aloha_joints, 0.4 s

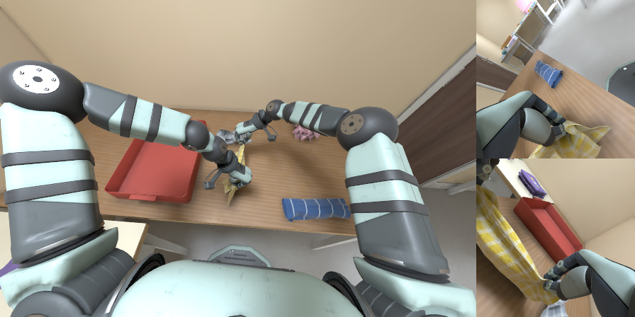R joints 109 3 29 62 -20 -43 -71, 573 32 120, 1 11 -99, -2 99 11, 0, tips 12 31 105, 20 40 105, 7 42 105, -8 36 47. L joints 126 22 49 123 24 -11 -79, 369 27 120, 0 17 -99, -2 99 17, 0, tips 11 -27 104, 16 -38 104, 4 -37 104, -9 -36 47. Torso joints 716. Base. Head 5 55. Camera 127 7 638, 57 5 -82, 9 -100 0
[2.201, 0.391, 0.854, 2.146, 0.413, -0.194, -1.382, 0.00, 0.011, -0.027, 0.104, 0.016, -0.038, 0.104, 0.004, -0.037, 0.104, -0.009, -0.036, 0.047, 1.902, 0.055, 0.508, 1.084, -0.352, -0.744, -1.231, 0.00, 0.012, 0.031, 0.105, 0.020, 0.040, 0.105, 0.007, 0.042, 0.105, -0.008, 0.036, 0.047, 0.716, 0.000, 0.000, 0.000, 0.088, 0.961]

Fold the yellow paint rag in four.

[2.147, 0.177, 0.877, 2.043, 0.472, -0.172, -1.284, 0.00, 0.014, -0.045, 0.097, 0.016, -0.029, 0.099, 0.004, -0.031, 0.100, -0.009, -0.036, 0.046, 1.814, 0.151, 0.505, 1.084, -0.439, -0.728, -1.300, 0.00, 0.015, 0.052, 0.096, 0.017, 0.032, 0.101, 0.004, 0.033, 0.100, -0.008, 0.036, 0.047, 0.716, 0.000, 0.000, 0.000, 0.087, 0.961]
